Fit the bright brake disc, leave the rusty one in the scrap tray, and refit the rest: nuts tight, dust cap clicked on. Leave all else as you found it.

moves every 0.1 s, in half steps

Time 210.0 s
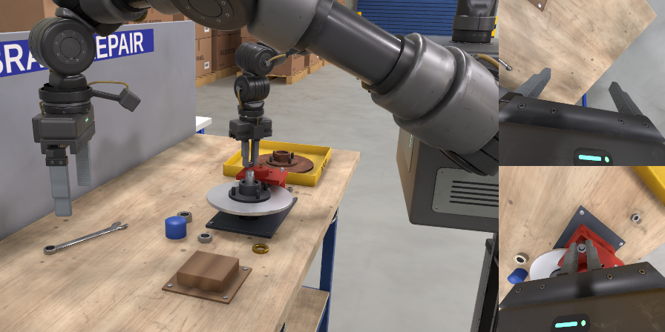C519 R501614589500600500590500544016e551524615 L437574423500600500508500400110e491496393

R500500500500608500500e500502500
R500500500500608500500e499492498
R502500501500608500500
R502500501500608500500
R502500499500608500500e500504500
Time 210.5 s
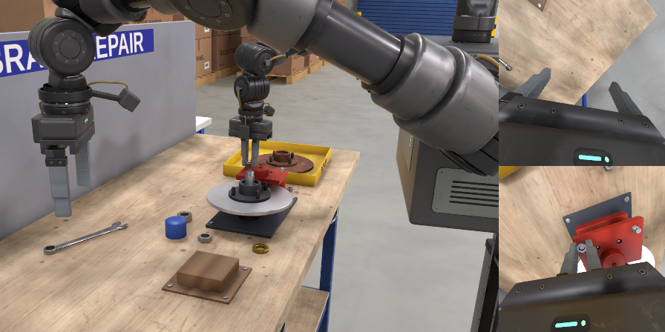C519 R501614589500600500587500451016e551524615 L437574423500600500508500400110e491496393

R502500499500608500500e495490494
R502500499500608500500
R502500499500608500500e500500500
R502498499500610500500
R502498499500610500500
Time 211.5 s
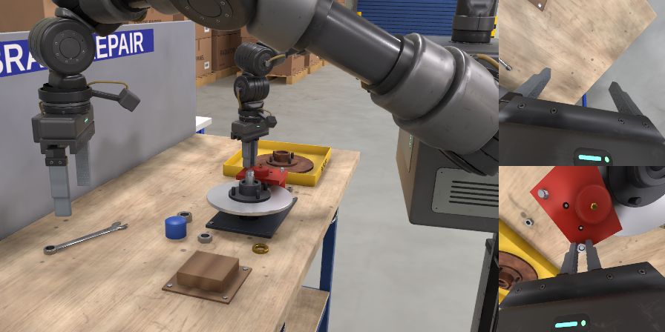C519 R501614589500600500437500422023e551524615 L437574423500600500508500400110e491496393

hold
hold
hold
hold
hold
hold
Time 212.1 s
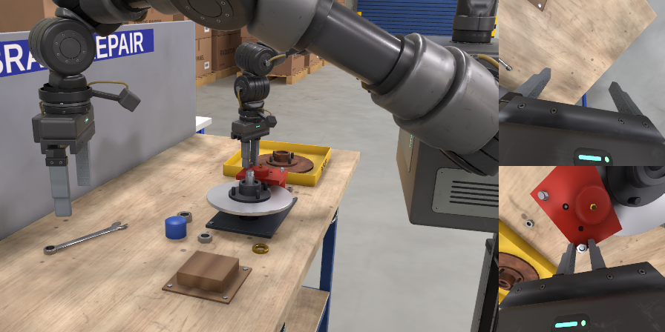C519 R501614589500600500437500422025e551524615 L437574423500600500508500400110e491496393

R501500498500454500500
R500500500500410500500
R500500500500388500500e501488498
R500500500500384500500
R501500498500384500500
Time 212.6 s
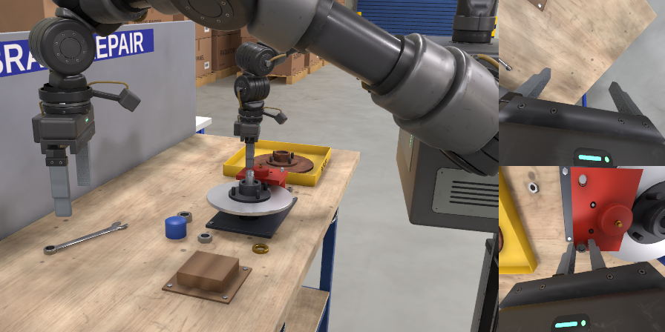C519 R501614589500600500503500400025e551522615 L437574423500600500508500400110e491496393

R500500500500386500500e497486495
R500498500500386500500
R500498500500384500500
R500500500500384500500
R500500500500384500500
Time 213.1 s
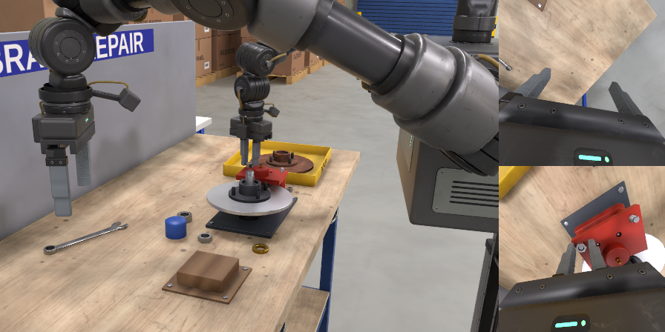C519 R501614589500600500587500451025e551519614 L437574423500600500508500400110e491496393

R500500500500384500500
R500500500500386500500
R500500500500386500500
R500500500500384500500e501508502
R500500500500384500500
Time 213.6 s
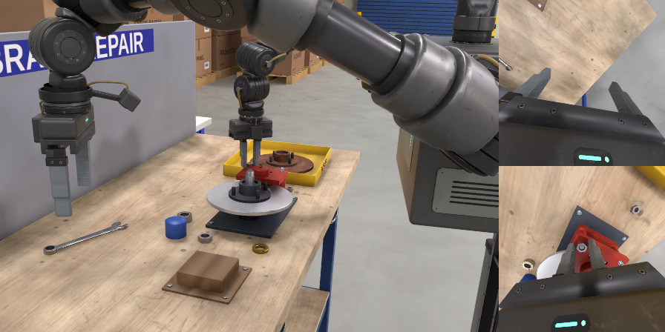C519 R501614589500600500587500549025e550519613 L437574423500600500508500400110e491496393

R502500501500384500500
R502498501500386500500
R500498500500384500500e501502502
R498500499500384500500
R500502500500388500500
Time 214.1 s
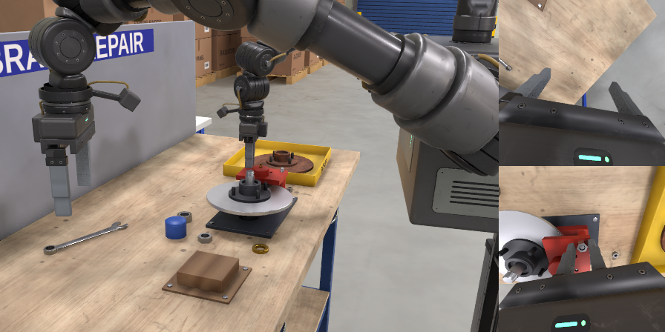C519 R501614589500600500503500600025e550519614 L437574422500600500508500400110e491496393

R502502501500416500500
R500500500500448500500
R500500500500476500500
hold
hold
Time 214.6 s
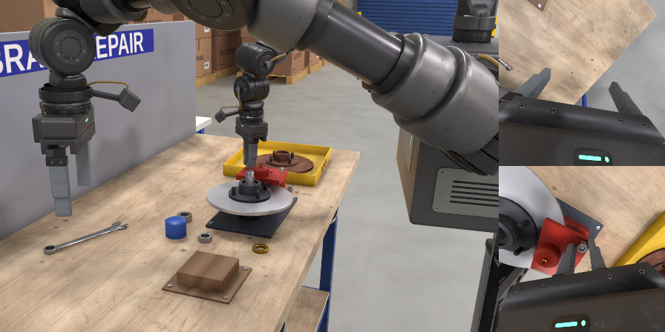C519 R501614589500600500460500592025e550518613 L437574423500600500508500400110e491496393

R500500500499500502475
hold
R501500498500500500500
hold
hold
hold
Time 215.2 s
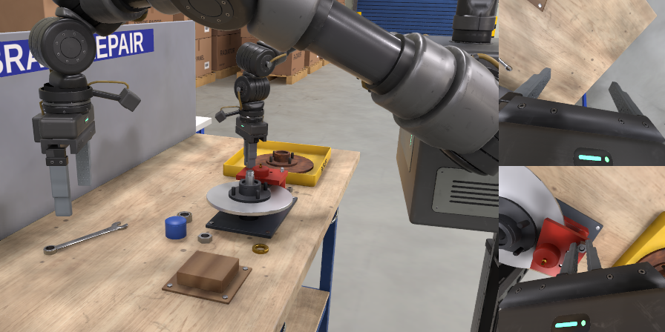C519 R501614589500600500460500592016e550519613 L437574423500600500508500400110e491496393

R501498498500544500500
R501498498500588500500
R501498498500612500500e499510502
R501498498500612500500
R501498498500612500500
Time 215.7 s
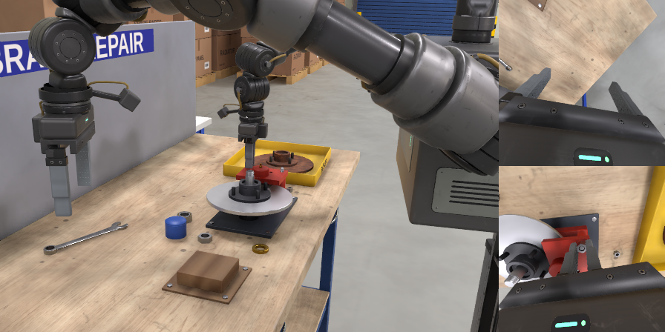C519 R501614589500600501518499598016e551521614 L437574423500600500508500400110e491496393

R501498498500612500500
R501498498500612500500e501508502
R501498498499612502500
R501498498499612502500
R501498498500612500500
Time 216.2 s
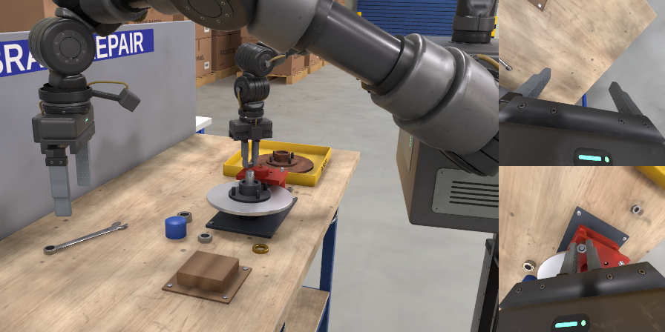C519 R501615589500600500596500529016e551524615 L437574423500600500508500400110e491496393

R501498498500610500500e501504502
R501498498500610500500e499488498
R501498498500612500500
R502498499500612500500e502500501
R502498499500612500500
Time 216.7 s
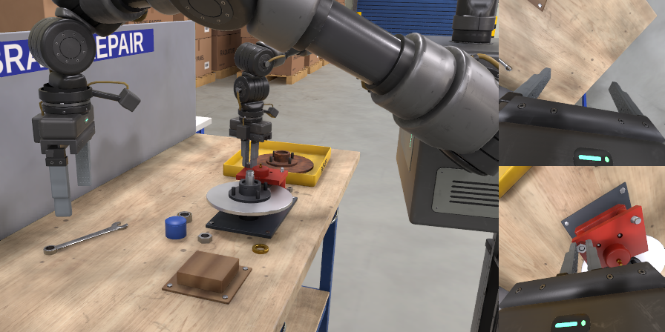C519 R501615589500600500577500436016e551524615 L437574423500600500508500400110e491496393

R502498499500610500500e504490501
R502498499500612500500
R502498499500612500500e500500500
R502498499500612500500
R502498499500606500500
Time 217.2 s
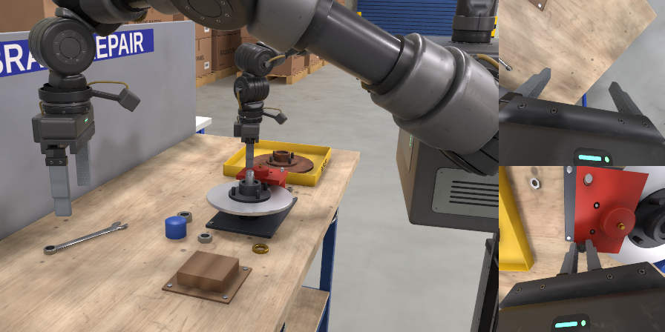C519 R501615589500600500491500400016e551524615 L437574423500600500508500400110e491496393

R501498498500572500500
hold
hold
hold
R500498500500504500510
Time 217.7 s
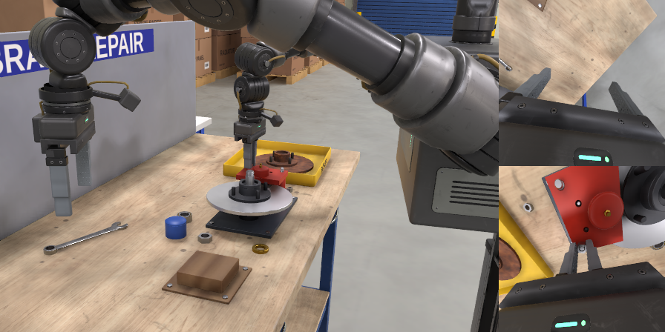C519 R501615589500600500462500408017e551526615 L437574423500600500508500400110e491496393

R500498500500504500508
hold
hold
R502488501e502482499
R502466501e506462495
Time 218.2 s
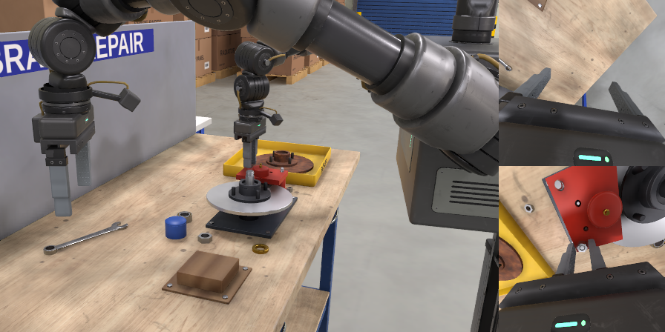C519 R501613589500600500460500408025e551525615 L437574423500600500508500400110e491496393

R516458509499500502508e524462505
R547472526e552482523
R573500542500500500500
R586528550
R584546549
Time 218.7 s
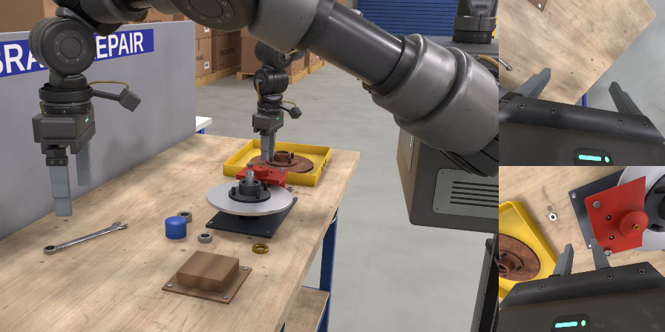C519 R515612598500600500460500408033e565522622 L437574423500600500508500400110e491496393

R578556545
R569560541
R562568537
R547568526
R527558514
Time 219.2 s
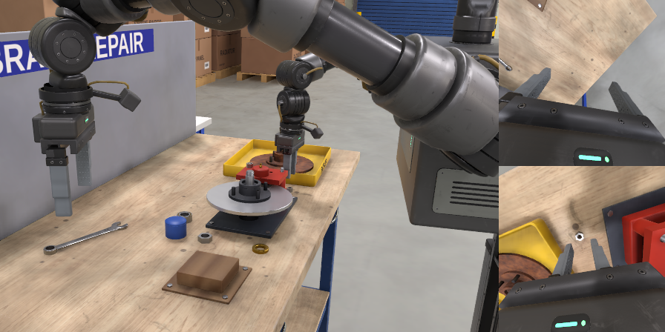C519 R531628607500600500460500408033e581533628 L437574423500600500508500400110e491496393

R509538505
R499516502
hold
hold
R501500498
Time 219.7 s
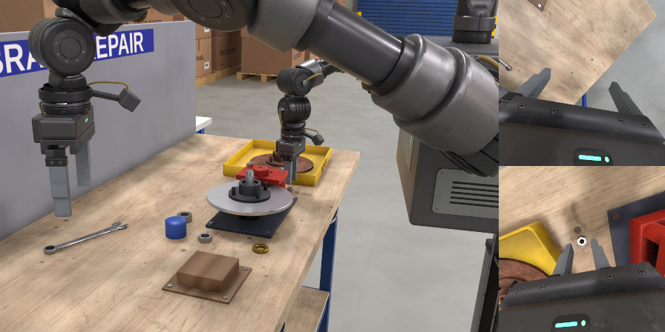C519 R531631607500600500460500408033e581535628 L437574422500600500508500400110e491496393

R500504500
R500516500
R500530500500502500500e496520501
R500534500e492524498
R502528501
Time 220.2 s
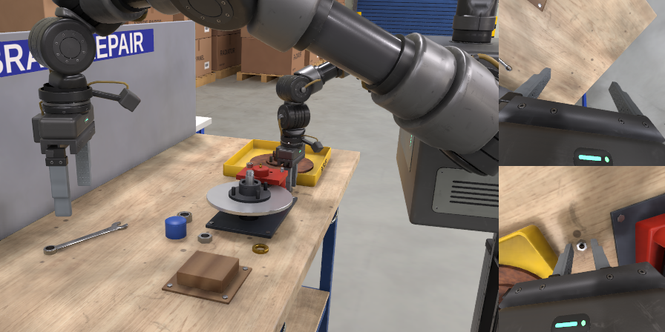C519 R531637607500600500459500409033e580538628 L437574423500600500508500400110e491496393

R500514500
hold
R501500498
R501500498500500500467
hold
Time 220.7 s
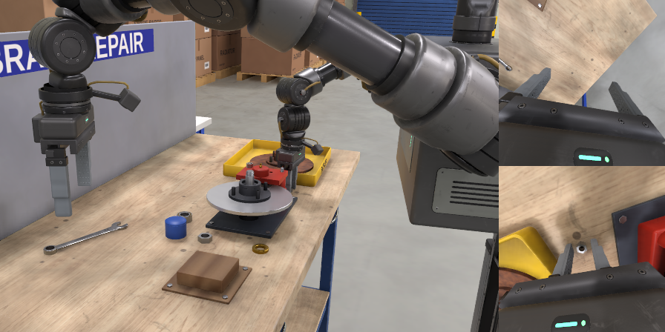C519 R531638607500600500459500409026e580539628 L437574423500600500508500400110e491496393

hold
hold
hold
hold
R500480500
R500458500500498500500
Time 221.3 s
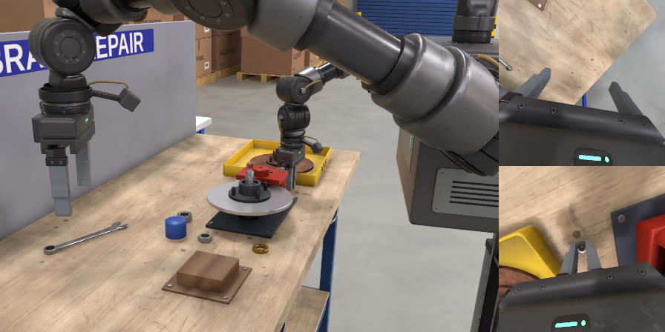C519 R531636607500600500459500409016e580539628 L437574423500600500508500400110e491496393

R499436496500494500500
R498426487500486500500
R490422468501476498500
R483424449501468498500e471460492
R479430436501464498500e456446485
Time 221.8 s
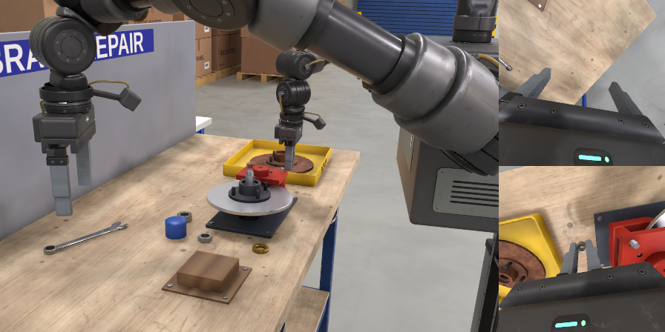C519 R529619601500600500474500403016e580531628 L437574423500600500508500400110e491496393

R477436429500462500500e450444479
R477446422500462500500e443450475
R477460422498464499500e440448470
R481490443498470499500e451464475
R490514468498472499500
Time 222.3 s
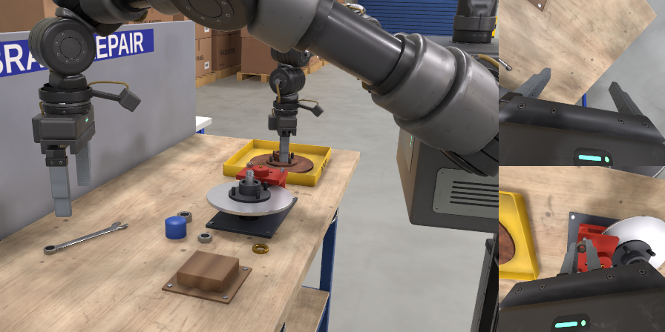C519 R523608583500600500508500400016e566518621 L437574422500600500508500400110e491496393

R498518487500444500500
R499508498500408500500
R499500502500386500500
R500500500500384500500e500498500
R501500498500384500500
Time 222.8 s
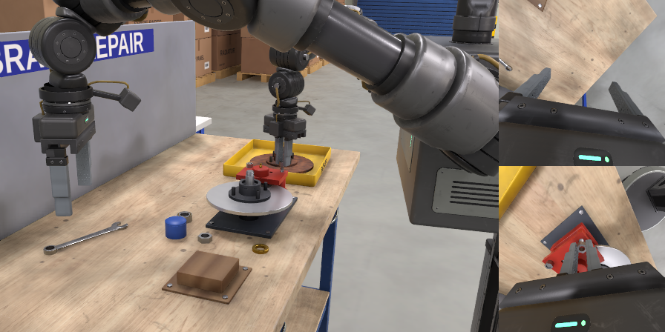C519 R523610582500600500580500440016e564520621 L437574423500600500508500400110e491496393

R500500500500382500500e499492498
R500500500500382500500
R500498500499390502500
R500498500499428502500
R502500501500472500500
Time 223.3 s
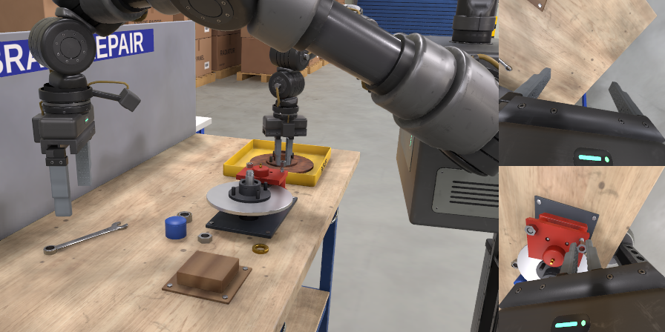C519 R523610582500600500598500519016e564519621 L437574423500600500508500400110e491496393

hold
R500500500500500500500
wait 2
R500500500
R498504501
R498510501
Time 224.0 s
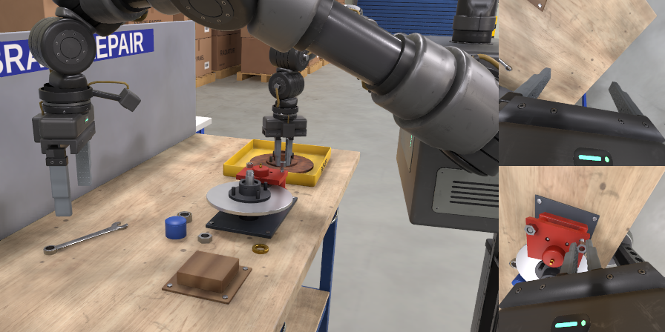C519 R523611582500600500598500520016e564519621 L437574423500600500508500400110e491496393

R500516500
R502516501
R500512500
R500506500
hold
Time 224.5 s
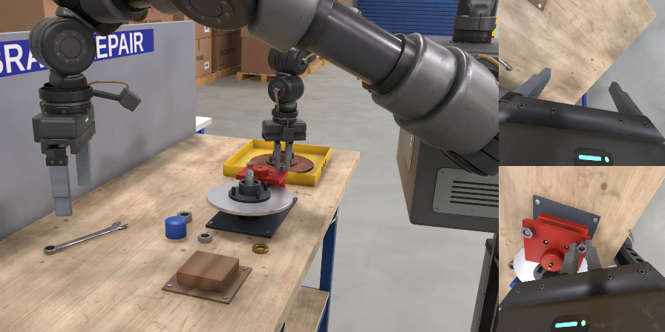C519 R523613582500600500598500520016e563521621 L437574423500600500508500400110e491496393

hold
hold
R501504498500540500500e497496497
R501504498500580500500
R501504498500602500500
R501504498500604500500
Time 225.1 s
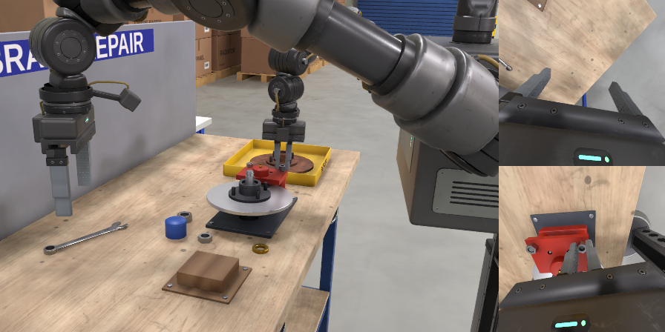C519 R523613582500600500597500476016e563521621 L437574423500600500508500400110e491496393

R500504500500604500500e498502499
R500504500500604500500
R500504500500606500500
R500504500500606500500e498502499
R500504500500604500500
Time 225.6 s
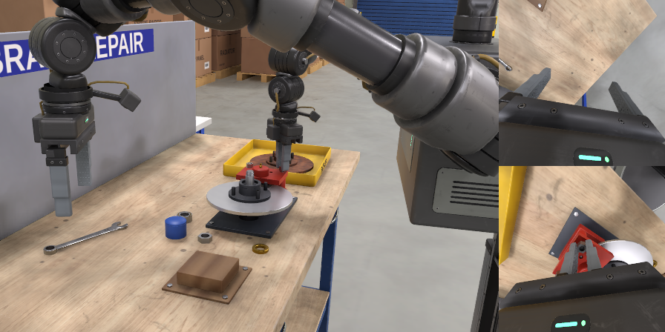C519 R523613582500600500540500408016e563521621 L437574422500600500508500400110e491496393

R500504500500606500500
R500504500500606500500
R500504500500598500510e498502499
R500504500500564500509
hold
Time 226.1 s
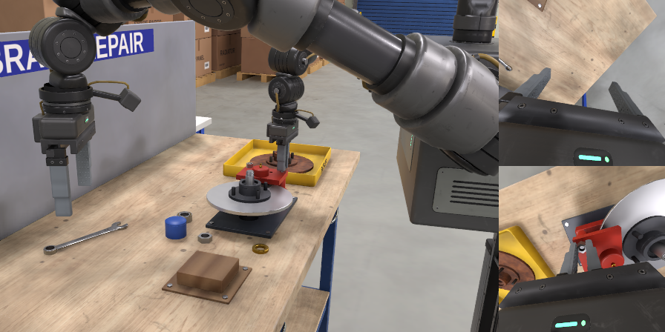C519 R523613582500600500461500408020e563522621 L437574422500600500508500400110e491496393

hold
hold
R500498500
hold
hold
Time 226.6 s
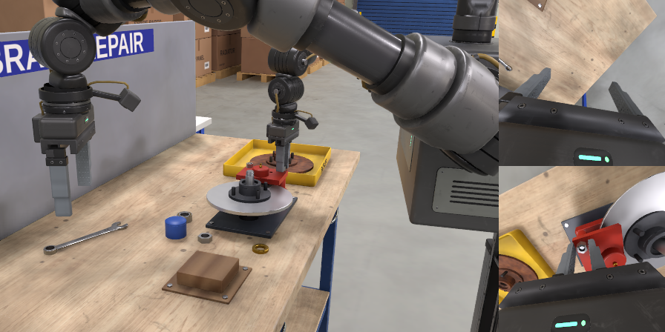C519 R523614582500600500459500409025e563522621 L437574423500600500508500400110e491496393

hold
R500500500500456500500
R500500500500412500500
R500500500500392500500e499494498
R500500500500390500500
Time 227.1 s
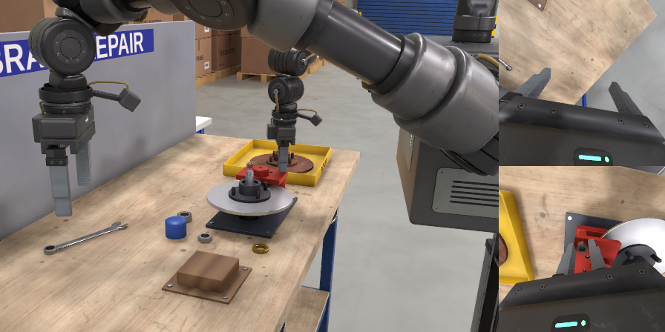C519 R523614582500600500516500401025e563522621 L437574423500600500508500400110e491496393

R500500500500388500500
R500500500500388500500
R500500500500388500500e499494498
R500500500500388500500
R501498498500388500500
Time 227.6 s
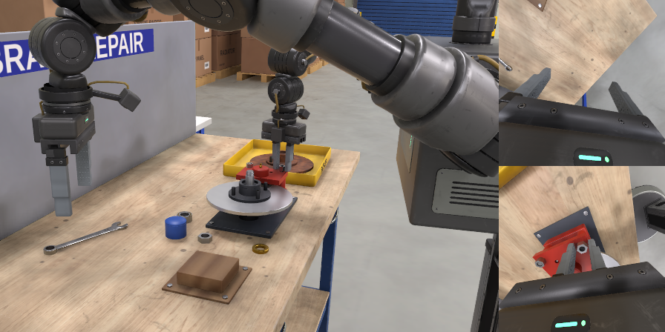C519 R523614582500600500591500460025e563521621 L437574423500600500508500400110e492496393

R502500501500388500500e499494498
R502500501500388500500
R500500500500388500500
R500500500500388500500
R500500500500388500500e500494500
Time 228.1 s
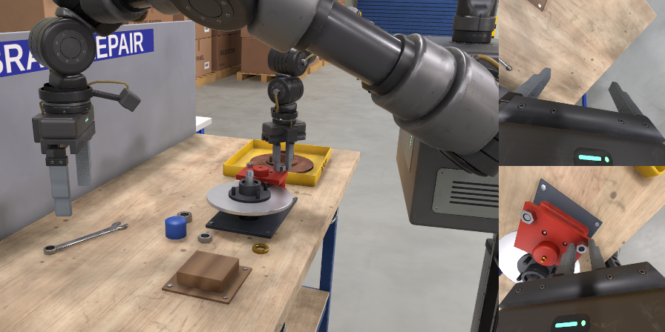C519 R523614582501600500584500555025e563521621 L437574423500600500508500400110e492496393

R500500500500388500500
R500498500500388500500
R500500500500388500500
R500500500500388500500e500496500
R500500500500388500500
